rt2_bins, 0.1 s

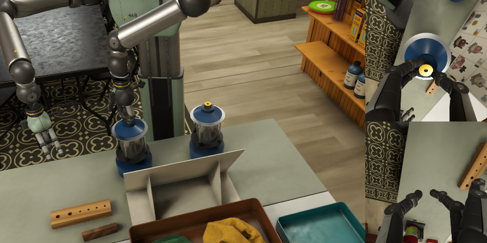R 532 -353 203, 0 0 -100, 75 66 0, 15, tips 0 -17 145, 23 96 135, 0 16 147, -23 103 129. L 453 -52 275, 1 -1 -100, 74 67 0, 18, tips 0 18 144, 23 -12 145, 0 -18 146, -23 -87 141. Base. Camera 1528 268 1146, -77 -8 -63, -8 100 -2

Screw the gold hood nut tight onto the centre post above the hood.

0 128 128 128 128 128 128 225 128 128 128 128 128 128 128 128 128 128 128 128 128 128 129 127 129 108 250 128 127 127 128 129 127 128 129 127 128 128 128 128 128 128
